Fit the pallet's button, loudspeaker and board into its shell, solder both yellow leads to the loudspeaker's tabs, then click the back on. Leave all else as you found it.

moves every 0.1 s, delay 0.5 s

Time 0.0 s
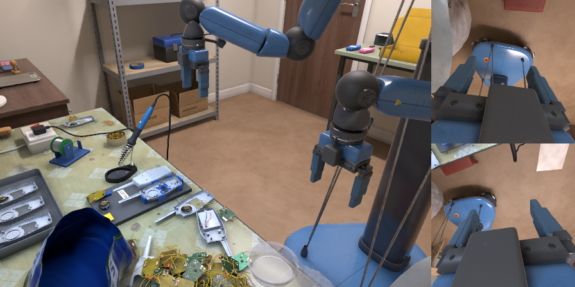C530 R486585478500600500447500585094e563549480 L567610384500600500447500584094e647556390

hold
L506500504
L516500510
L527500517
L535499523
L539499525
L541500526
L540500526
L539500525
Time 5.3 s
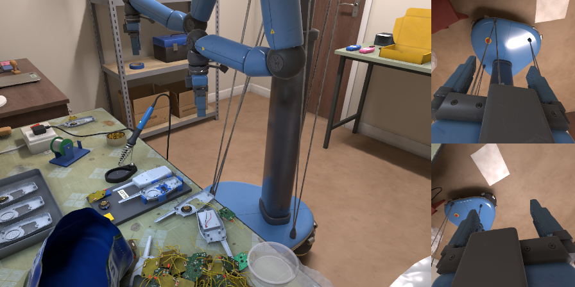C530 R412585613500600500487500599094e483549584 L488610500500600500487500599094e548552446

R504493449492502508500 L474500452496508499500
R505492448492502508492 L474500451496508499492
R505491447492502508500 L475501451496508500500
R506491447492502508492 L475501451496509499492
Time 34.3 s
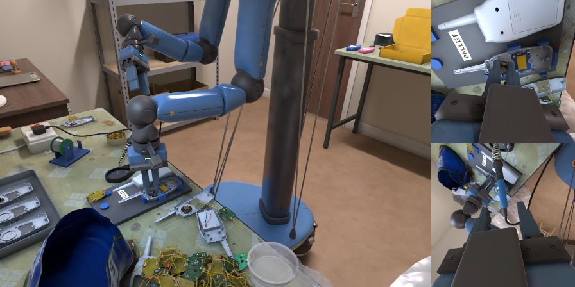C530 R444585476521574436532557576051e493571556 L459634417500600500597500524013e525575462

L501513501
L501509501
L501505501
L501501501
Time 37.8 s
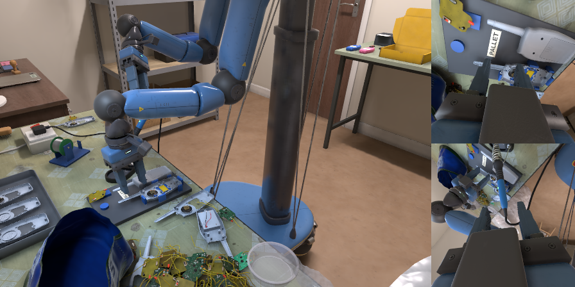C530 R444585476521574436532557576051e493571556 L446629416512599500567492573044e511573454

L474502498498467494500
L475502498498469494500
L479501499499475496500
L486501500499482497500
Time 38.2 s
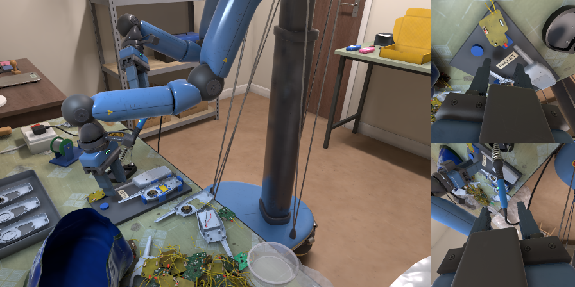C530 R444585476521574436532557576051e493571556 L434630415520598506523489597044e496568447

L493501500499490498500
hold
hold
hold
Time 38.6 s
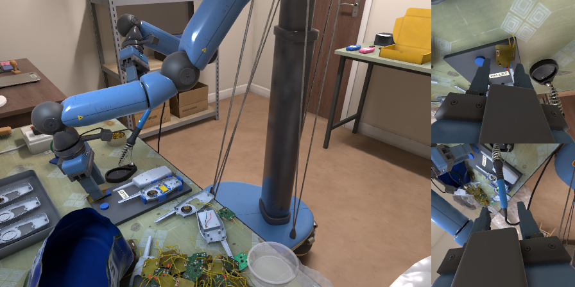C530 R444585476521574436532557576051e493571556 L422631414524596515471492596044e478556439

L501505499501499501500
L502510499501498502500
L501511499
L501509500
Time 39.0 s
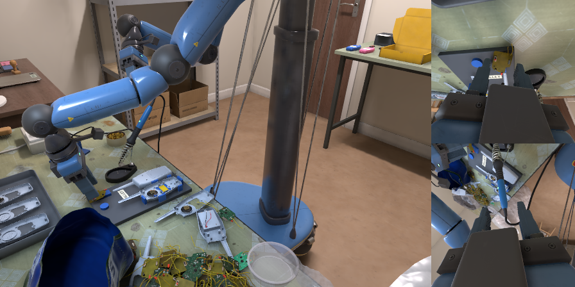C530 R444585476521574436532557576051e493571556 L420631414525595516463494593044e475553438

L500505500
hold
hold
L500500500501500500497
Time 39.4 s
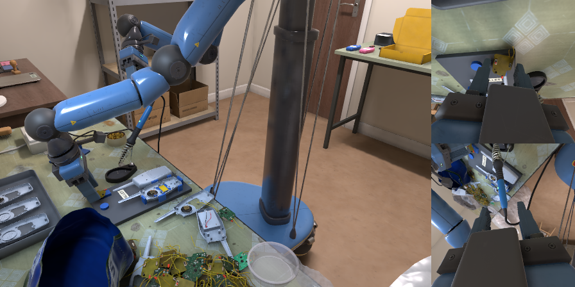C530 R444585476521574436532557576051e493571556 L421635414523596518461492592044e475553437

hold
L500500500500500500500
hold
hold
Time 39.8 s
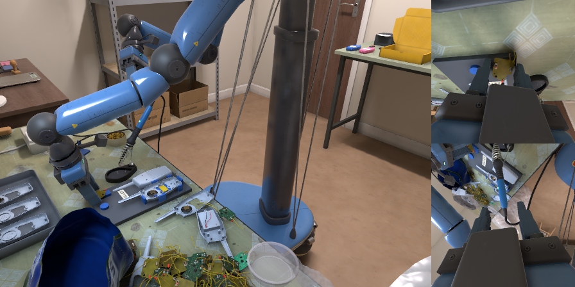C530 R444585476521574436532557576051e493571556 L421636414523596518461492592044e475553437

hold
L500500500500500500497
hold
L500500500500500500497
hold
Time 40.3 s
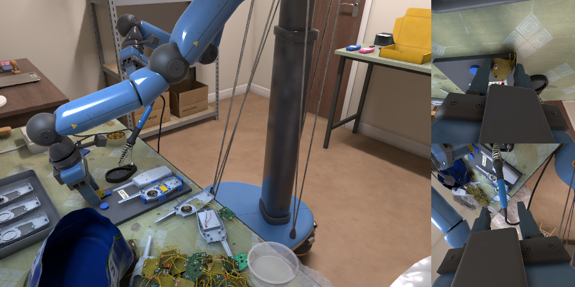C530 R444585476521574436532557576051e493571556 L421636414523596518461492592044e474552437

L500499500500500500497
hold
L501500500
hold
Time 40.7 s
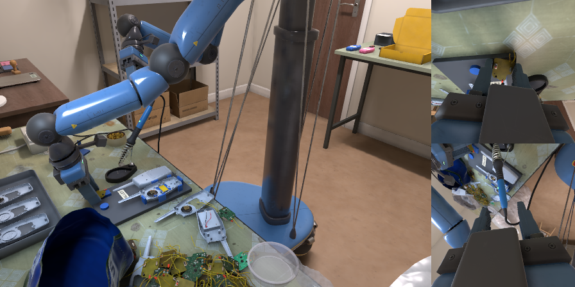C530 R444585476521574436532557576051e493571556 L421636414523596518461492592038e474552437

hold
L501489500
L504480501
L516485503498497502500
L528494506496495504500
L538499509495493505500
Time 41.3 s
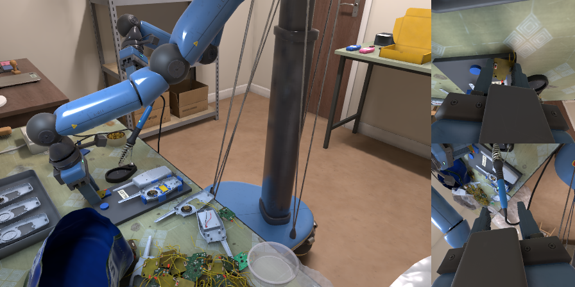C530 R444585476521574436532557576051e493571556 L421636414523596518461492592035e474552437

L545499510494492506500
L550500511494492506500
L551501511493492506500
L551501510493491506500
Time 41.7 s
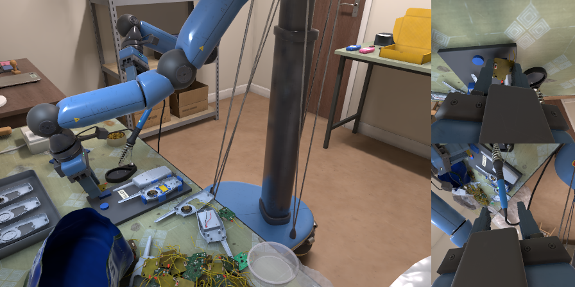C530 R444585476521574436532557576051e493571556 L423630414521596517460493591035e481558439

L550501510494491506500
L542503509495493505500
L528506506496496503500
L515506503498498501500
